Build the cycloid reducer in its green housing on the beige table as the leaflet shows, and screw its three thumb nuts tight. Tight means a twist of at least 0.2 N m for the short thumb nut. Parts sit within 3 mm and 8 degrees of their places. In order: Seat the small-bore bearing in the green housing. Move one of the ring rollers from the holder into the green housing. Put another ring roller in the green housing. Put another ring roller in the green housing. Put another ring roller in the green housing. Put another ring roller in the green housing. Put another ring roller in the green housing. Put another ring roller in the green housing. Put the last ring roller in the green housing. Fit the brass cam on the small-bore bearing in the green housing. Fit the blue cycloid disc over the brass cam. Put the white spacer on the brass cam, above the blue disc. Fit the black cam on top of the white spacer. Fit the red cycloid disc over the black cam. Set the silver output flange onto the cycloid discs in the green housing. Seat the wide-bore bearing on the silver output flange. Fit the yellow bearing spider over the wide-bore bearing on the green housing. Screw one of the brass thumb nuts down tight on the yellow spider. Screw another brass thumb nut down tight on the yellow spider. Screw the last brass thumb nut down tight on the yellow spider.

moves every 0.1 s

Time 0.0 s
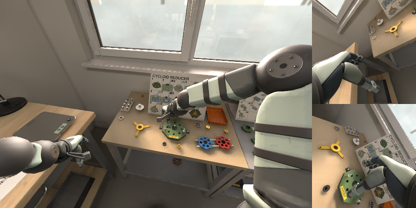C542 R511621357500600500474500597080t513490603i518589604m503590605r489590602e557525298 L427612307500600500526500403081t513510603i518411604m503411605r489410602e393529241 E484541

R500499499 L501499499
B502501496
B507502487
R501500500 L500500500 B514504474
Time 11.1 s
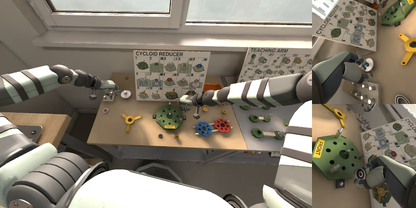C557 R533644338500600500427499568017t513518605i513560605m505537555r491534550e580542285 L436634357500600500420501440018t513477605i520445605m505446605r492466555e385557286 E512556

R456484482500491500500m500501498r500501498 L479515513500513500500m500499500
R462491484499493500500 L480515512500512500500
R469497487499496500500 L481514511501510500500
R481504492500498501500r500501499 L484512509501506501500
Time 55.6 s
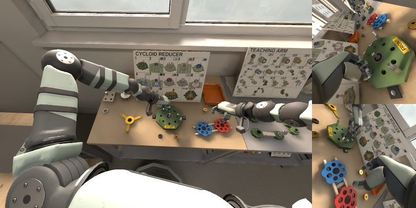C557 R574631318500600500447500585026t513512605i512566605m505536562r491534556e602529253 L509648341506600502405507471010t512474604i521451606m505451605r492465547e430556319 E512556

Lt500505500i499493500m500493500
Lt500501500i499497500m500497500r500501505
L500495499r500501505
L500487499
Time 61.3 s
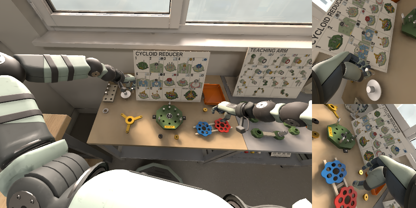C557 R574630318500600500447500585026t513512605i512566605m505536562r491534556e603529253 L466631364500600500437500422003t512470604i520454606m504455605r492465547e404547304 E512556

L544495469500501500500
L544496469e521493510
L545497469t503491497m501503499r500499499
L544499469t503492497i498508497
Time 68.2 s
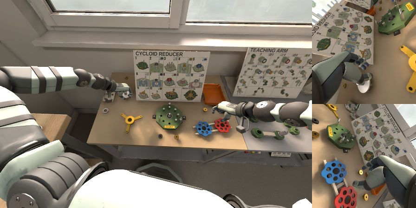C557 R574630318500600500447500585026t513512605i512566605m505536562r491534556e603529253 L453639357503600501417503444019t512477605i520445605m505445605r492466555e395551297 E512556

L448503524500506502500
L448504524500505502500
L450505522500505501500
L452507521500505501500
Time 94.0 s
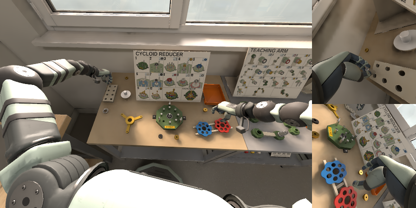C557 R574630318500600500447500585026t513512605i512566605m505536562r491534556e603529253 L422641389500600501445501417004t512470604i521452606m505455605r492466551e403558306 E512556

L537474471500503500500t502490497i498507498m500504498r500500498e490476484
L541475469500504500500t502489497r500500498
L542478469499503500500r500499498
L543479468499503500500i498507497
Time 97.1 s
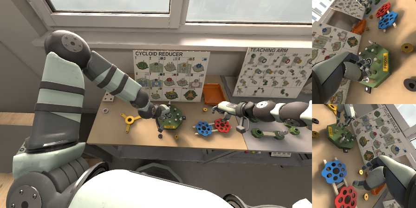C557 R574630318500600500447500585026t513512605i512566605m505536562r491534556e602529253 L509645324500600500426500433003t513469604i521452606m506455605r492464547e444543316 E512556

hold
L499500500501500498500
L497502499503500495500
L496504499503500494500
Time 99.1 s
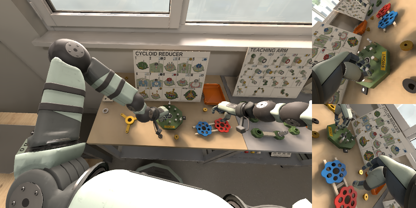C557 R574630318500600500447500585026t513512605i512566605m505536562r491534556e602529253 L509648324506600503426507433005t513471604i521451606m506454606r492464547e441549318 E512556

Li500499499m500498499
Lt500501500m500498500
Lt500505500i500495500m500494500
Lt500508500i499494500m500491500r500501504
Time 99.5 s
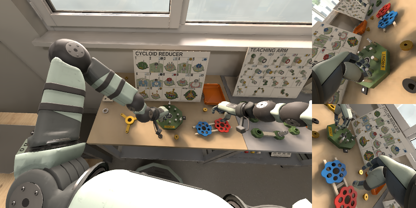C557 R574630318500600500447500585026t513512605i512566605m505536562r491534556e602529253 L509648324506600503426507433010t513473604i521449606m506452605r492464547e441549318 E512556

Lt500505500i499495500m500493500
Lt500501500i499498500r500500505
Lr500501505
hold
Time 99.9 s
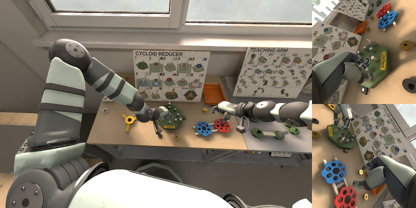C557 R574630318500600500447500585026t513512605i512566605m505536562r491534556e602529253 L509648324506600503426507433019t513477604i520444606m506445605r492465552e441549318 E512556

Lr500501503
hold
hold
L499491500
L498482500
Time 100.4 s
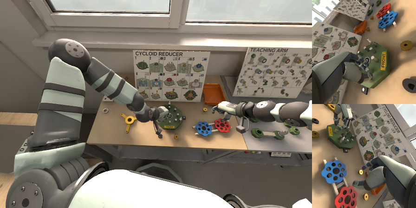C557 R574630318500600500447500585026t513512605i512566605m505536562r491534556e602529253 L508647324506600503426507433019t513476604i520445606m506445605r492466555e441548318 E512556

L496473501500501500500
L491468503500502501500
L479466508500504501500
L467468513499505502500e451484479
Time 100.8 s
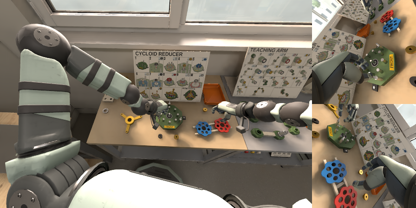C557 R574630318500600500447500585026t513512605i512566605m505536562r491534556e602529253 L504635326505600503424506435019t513476604i520445606m506445605r492466555e432537312 E512556

L459474517499505502500
L454481519499505502500
L453487520499505502500
L453492520499505502500
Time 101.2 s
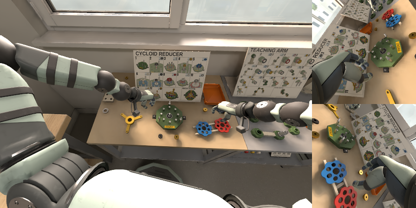C557 R574630318500600500447500585026t513512605i512566605m505536562r491534556e603529253 L486626334503600501419503441019t513476604i520445606m506445605r492466555e411536302 E512556

L455496519499505502500
L457500518500505502500
L463502515
L471505512500501501500
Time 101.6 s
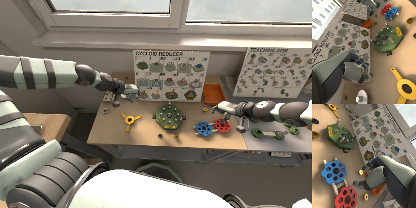C557 R574630318500600500447500585026t513512605i512566605m505536562r491534556e603529253 L469626342501600501415501447019t513476604i520445606m506445605r492466555e398540294 E512556

L482506507e491510498
L491507503
L497505501500500500500
L499502500
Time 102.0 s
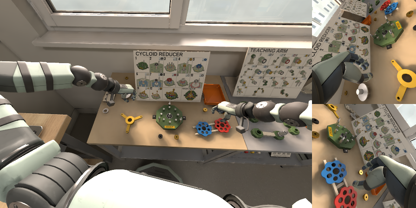C557 R574630318500600500447500585026t513512605i512566605m505536562r491534556e603529253 L463629344500600501415501447019t513476604i520445606m506445605r492466555e395544294 E512556

hold
R500499499
hold
hold
L501499499
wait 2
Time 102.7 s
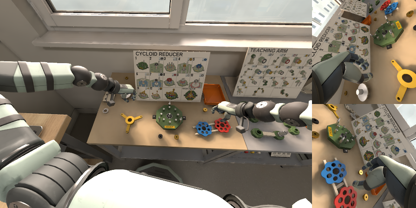C557 R574630319500600500447500585026t513512605i512566605m505536562r491534556e603529253 L463629344500600501415501447019t513476604i520445606m506445605r492466555e395544294 E512556

hold
B500501497
B499503489
B497505476
B495508463
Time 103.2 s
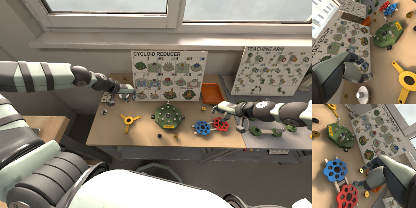C557 R574630318500600500447500585026t513512605i512566605m505536562r491534556e603529253 L463629344500600501415501447019t513476604i520445606m506445605r492466555e395544293 E512556

B494511452
L500499498 B494514442
B493516434
B492517427
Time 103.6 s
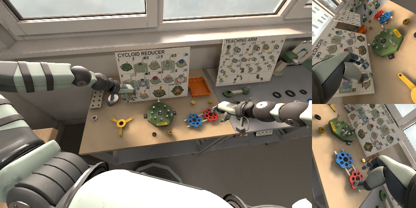C557 R574630319500600500447500585026t513512605i512566605m505536562r491534556e602529253 L463629344500600501415501447019t513476604i520445606m506445605r492466555e395544294 E512556

B492518423
B492519421
B492519421
B492518423
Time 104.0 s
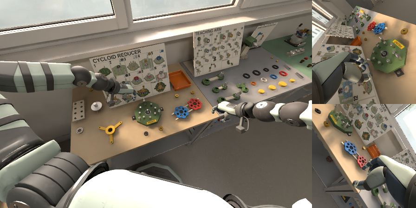C557 R574630319500600500447500585026t513512605i512566605m505536562r491534556e603529253 L463629344500600501415501447019t513476604i520445606m506445605r492466555e395544294 E512556

B492516428
B493515435
B494513444
B495511454
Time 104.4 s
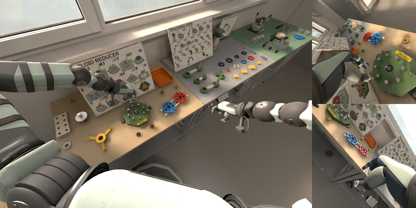C557 R574630319500600500447500585026t513512605i512566605m505536562r491534556e603529254 L463629344500600501415501447019t513476604i520445606m506445605r492466555e396544294 E512556

B496508465
B498505478
B499502491
hold
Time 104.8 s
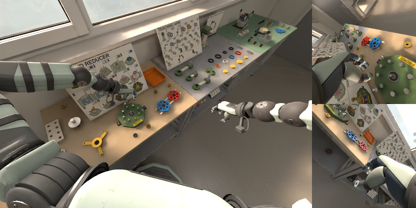C557 R574630319500600500447500585026t513512605i512566605m505536562r491534556e603529253 L464629344500600501415501447019t513476604i520445606m506445605r492466555e396544294 E512556

hold
hold
hold
Lt500504501i500495501m499503498
Lt499514502i498484502m499513488
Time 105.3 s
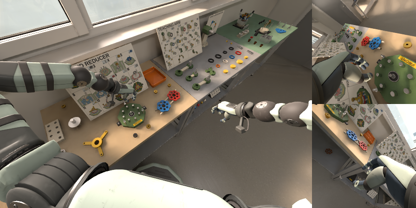C557 R574630319500600500447500585026t513512605i512566605m505536562r491534556e603529253 L464629344500600501415501447020t513477605i520444606m505445605r492466555e396544294 E512556

Lt500525501i498474500m499517474
Lt500528498i495474497m500515467
Lt501522497i495482497m500506472
Li495491497m501502486
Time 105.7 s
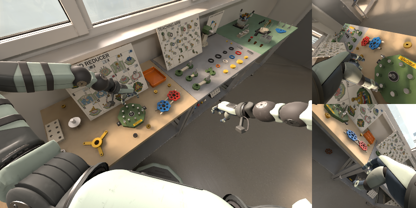C557 R574630319500600500447500585026t513512605i512566605m505536562r491534556e603529253 L464629344500600501415501447053t512505605i515415605m505464570r492466555e395544294 E512556

Lm501501494
Lm500500496
Li500499500m500499497
Lt500495501i500504501
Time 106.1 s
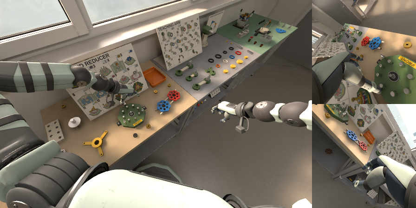C557 R574630319500600500447500585026t513512605i512566605m505536562r491534556e603529253 L464629344500600501415501447061t513511603i513411603m505464563r492466555e395544294 E512556

L494496492500499500500t500492501i500511498
L486492484500498500500t500489497i500514493
L472489478500496500500t499489491i500513489
L460490476500494500500t499489488i500510490e461529456
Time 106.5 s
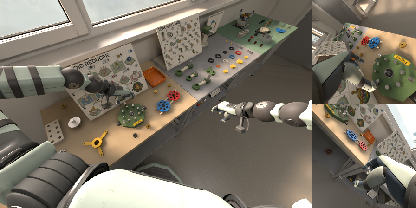C557 R574630318500600500447500585026t513512605i512566605m505536562r491534556e602529253 L457626339500600501417501444041t513498601i513427598m505463562r492466555e388545286 E512556

L461494479500494500500t500490489i501509494e461547457
L470497485500496500500t501490493i501508497e471566469
L475498490499497501500t501491497i500502499
L475498491499497501500t500497499i500503500
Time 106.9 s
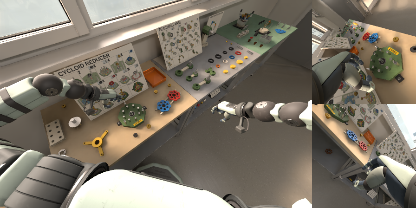C557 R574630319500600500447500585026t513512605i512566605m505536562r491534556e603529254 L444625333501600501421502438023t513486590i513436591m505463562r492466555e376572272 E512556

L466497489500495501500t500497500e500560482
L453498486500493501500t500501500i501503499e501546474
L444499485499492501500t500503500i500501500e500529470
L442500486499492501500t500499500e497510467
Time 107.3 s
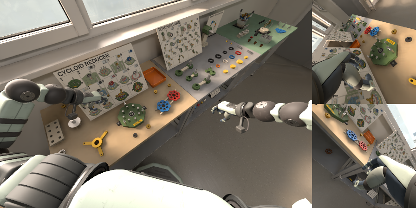C557 R574630319500600500447500585026t513512605i512566605m505536562r491534556e603529254 L426624328501600501427502432021t513485590i514439591m505463562r492466555e376593261 E512556

L443501489499492501500t500499500i500502500e495496467
L443502491500492501500t500501500i500499500e496492471
L445503494500492501500t500499500i500499500e497491476
L445505495500492501500i500499500e496485481
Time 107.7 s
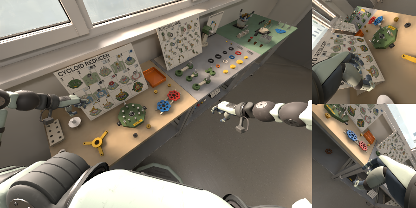C557 R574630319500600500447500585026t513512605i512566605m505536562r491534556e603529254 L403625325501600501435502424022t513485591i514438591m505463562r492466555e375592249 E512556

L444507498500492501500e496481485
L445508500500493501500e496477491
L446511504500492501500e496476498
L448513507500492501500e497481507
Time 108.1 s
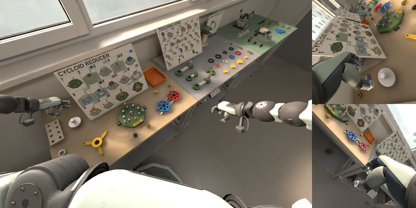C557 R574630319500600500447500585026t513512605i512566605m505536562r491534556e603529254 L379629326501600501444501417020t513483591i514438591m505463562r492466555e373583244 E512556

L450516512500492501500
L452520517500492501500
L458524523500492500500
L465528528500492500500
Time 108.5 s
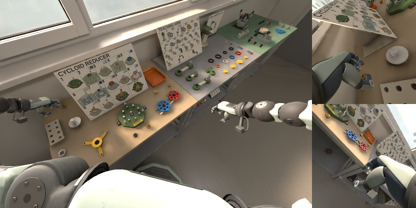C557 R574631319500600500447500585026t513512605i512566605m505536562r491534556e603529254 L359638333501600500454501411020t513483591i514438591m505463562r492466555e373578255 E512556

L472530533501492501500
L479530535501492502500
L488526533501494501500
L496521528500496501500
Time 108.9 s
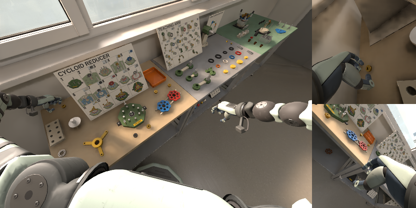C557 R574631319500600500447500585026t513512605i512566605m505536562r491534556e603529253 L350650347500600501463501407020t513483591i514438591m505463562r492466555e377576273 E512556

L500517519
L502512511501499500500
L502507505
hold
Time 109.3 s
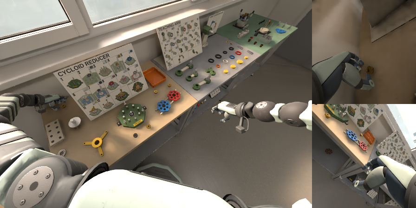C557 R574630319500600500447500585026t513512605i512566605m505536562r491534556e603529253 L350656353500600501464501407020t513483591i514438591m505463562r492466555e380578281 E512556

hold
hold
hold
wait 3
L502498499
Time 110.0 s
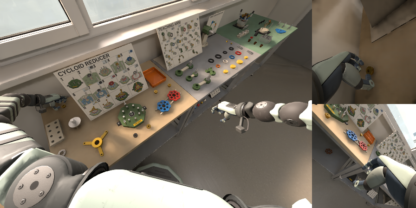C557 R574630319500600500447500585026t513512605i512566605m505536562r491534556e603529253 L350656353500600501464501407020t513483591i514438591m505463562r492466555e380579281 E512556

hold
hold
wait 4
L500500498
L500502498
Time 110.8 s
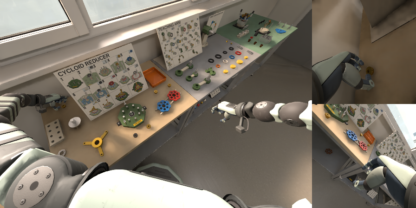C557 R574630319500600500447500585026t513512605i512566605m505536562r491534556e603529253 L350657353500600501464501407020t513483591i514438591m505463562r492466555e380579281 E512556

L501504498
L501505499
L501505498
L501504498500499500500
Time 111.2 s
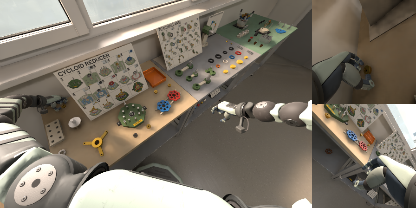C557 R574630319500600500447500585026t513512605i512566605m505536562r491534556e603529253 L350659353500600501464501407020t513483591i514438591m505463562r492466555e380580281 E512556

L501504498
L500504498
L500503499
L501499499
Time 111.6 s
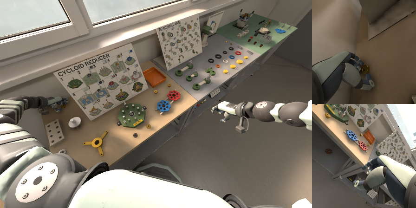C557 R574630319500600500447500585026t513512605i512566605m505536562r491534556e603529254 L350661353500600501465501406020t513483590i514438591m505463562r492466555e380581282 E512556

hold
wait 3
Li499500501
Lt500499500
Lt501496500i500504501
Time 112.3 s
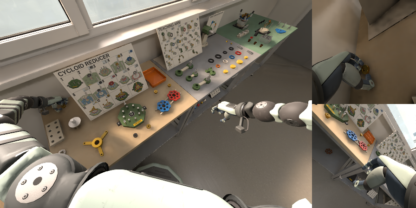C557 R574630319500600500447500585026t513512605i512566605m505536562r491534556e603529254 L350660353500600501465501406019t513483591i514439591m505463562r492466555e380581281 E512556

L500499499t501495500i501505500
hold
Li501505500
Lt500498500i500505500
Lt500498500i499500500
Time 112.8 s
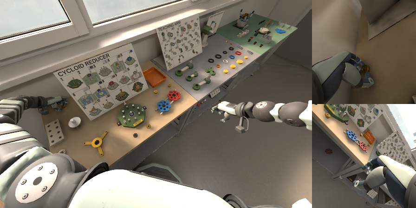C557 R574630319500600500447500585026t513512605i512566605m505536562r491534556e603529254 L350660353500600501465501406012t514479591i515444592m505463562r492466555e380581281 E512556

L501499499t500500499i500501499
Lt500498498i500503498m500500498r500500498
Lt500496498i501506498m500500497
Lr500500497
L500493493t501495498i501507498m500500497
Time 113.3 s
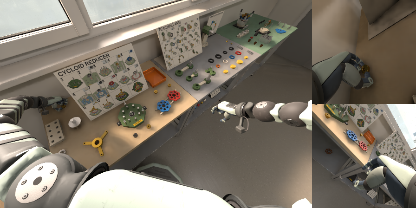C557 R574630319500600500447500585026t513512605i512566605m505536562r491534556e603529253 L350661353500600501465501406011t514478590i515445591m505463560r492466553e381581281 E512556

L500486484t501494498r500500498
L503479471500501500500m500500497r500500498
L509476459500503500500r500500498
L519474455500504499500e486505442
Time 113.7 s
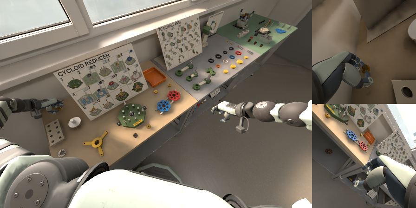C557 R574630319500600500447500585026t513512605i512566605m505536562r491534556e603529253 L351653343500600502464501407010t515477590i515445591m505463557r492466551e375577267 E512556

L527473457499504499500t500495498m500500498r500500498e492507443
L534472463499504500500
L541474472499504500500
L547477481499504500500m500500498r500499498
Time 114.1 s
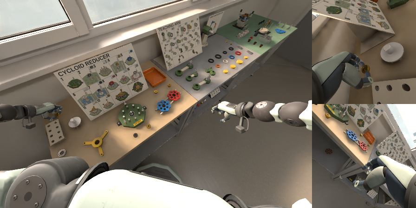C557 R574630319500600500447500585026t513512605i512566605m505536562r491534556e603529254 L364643328500600501459501409010t515477590i515445591m505463555r492466549e373581245 E512556

L550480487500504500500
L552483493500503499500
L554485497500503499500
L555486501500503499500m500499499r500499499
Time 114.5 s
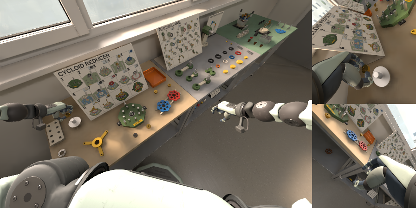C557 R574631319500600500447500585026t513512605i512566605m505536562r491534556e603529254 L385636324500600501454501411010t515477590i515445591m505463553r492465547e374583238 E512556

L555488503500504500500
L554489506500504500500
L554490508500503499500
L555491510500503499500
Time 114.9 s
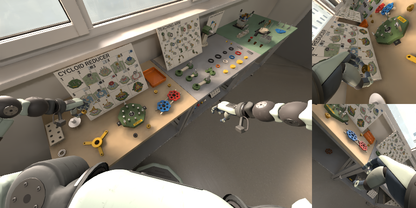C557 R574631319500600500447500585026t513512605i512566605m505536562r491534556e603529254 L408631327500600501450501413011t515477590i515445591m505462552r492464546e373582244 E512556

L554493510500504500500
L554493511500504500500
L553494512500503500500
L554495514500503500500
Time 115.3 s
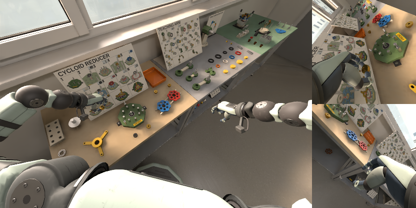C557 R574631319500600500447500585026t513512605i512566605m505536562r491534556e603529254 L431629332500600500446500416011t515477590i515445591m505462552r492464546e373576261 E512556

L553495514501503500500
L553496514501503500500
L552496515500504499500
L551498515500504500500
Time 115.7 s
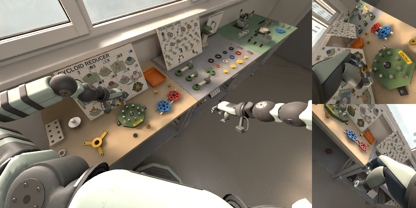C557 R574631319500600500447500585026t513512605i512566605m505536562r491534556e603529254 L454627338500600500442500419011t515477590i515445591m505462552r492464546e381568284 E512556

L550499513500503500500
L544500510501502500500
L537500507
L525502502e520500520
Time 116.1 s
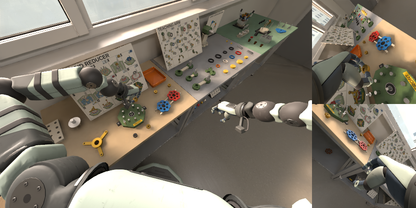C557 R574631318500600500447500585026t513512605i512566605m505536562r491534556e602529253 L472627342500600500439500421011t515477590i515445591m505462552r492464546e395563301 E512556

L513505498500501499500
L504505497
hold
L500499499
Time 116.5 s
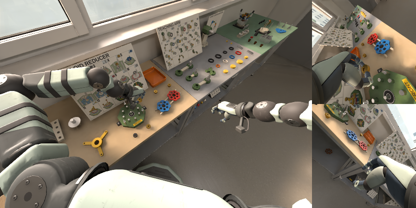C557 R574630318500600500447500585026t513512605i512566605m505536562r491534556e603529253 L476629342501600500438501421011t515477590i515445591m505462552r492464546e397564303 E512556

L500499499
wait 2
L499500499
L498500499
hold
